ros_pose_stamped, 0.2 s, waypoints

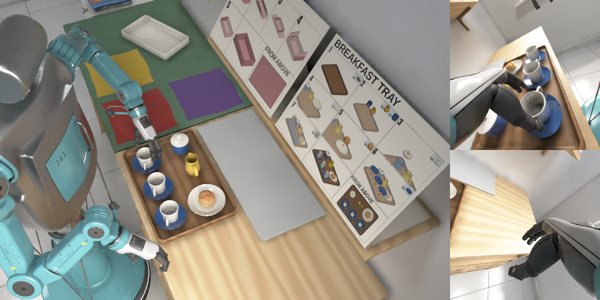R 415 -219 173, 0 0 -100, 100 -6 0, 66, tips 15 6 124, 22 87 126, 4 87 126. L 256 240 80, -8 -20 -98, -84 53 -4, 80, tips 15 1 125, 21 -94 126, 4 -94 126. Base. Camera 746 -767 1392, -12 62 -77, 98 18 -1
right_pose: {position: {x: 0.4154, y: -0.2188, z: 0.1734}, orientation: {x: 0.727, y: 0.687, z: 0.000, w: 0.001}}
right_gripper: {position: 0.0658}
right_thumb: {thumb_x: 0.0148, thumb_y: 0.0064, thumb_z: 0.1243}
right_index: {index_x: 0.0216, index_y: 0.0874, index_z: 0.1255}
right_middle: {middle_x: 0.0039, middle_y: 0.0871, middle_z: 0.1256}
left_pose: {position: {x: 0.2561, y: 0.2396, z: 0.0796}, orientation: {x: 0.478, y: -0.872, z: 0.068, w: 0.081}}
left_gripper: {position: 0.0803}
left_thumb: {thumb_x: 0.0149, thumb_y: 0.0011, thumb_z: 0.1246}
left_index: {index_x: 0.0215, index_y: -0.0943, index_z: 0.1256}
left_middle: {middle_x: 0.0040, middle_y: -0.0941, middle_z: 0.1256}
base: {forward: 0.0000, left: 0.0000, turn_left: 0.000}

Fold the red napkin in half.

right_pose: {position: {x: 0.4153, y: -0.2188, z: 0.1735}, orientation: {x: 0.727, y: 0.687, z: 0.000, w: 0.001}}
right_gripper: {position: 0.0663}
right_thumb: {thumb_x: 0.0147, thumb_y: 0.0065, thumb_z: 0.1244}
right_index: {index_x: 0.0215, index_y: 0.0876, index_z: 0.1255}
right_middle: {middle_x: 0.0039, middle_y: 0.0873, middle_z: 0.1256}
left_pose: {position: {x: 0.2621, y: 0.2429, z: 0.0925}, orientation: {x: 0.509, y: -0.856, z: 0.065, w: 0.068}}
left_gripper: {position: 0.0804}
left_thumb: {thumb_x: 0.0148, thumb_y: 0.0010, thumb_z: 0.1247}
left_index: {index_x: 0.0214, index_y: -0.0945, index_z: 0.1255}
left_middle: {middle_x: 0.0041, middle_y: -0.0943, middle_z: 0.1256}
base: {forward: 0.0000, left: 0.0001, turn_left: 0.000}
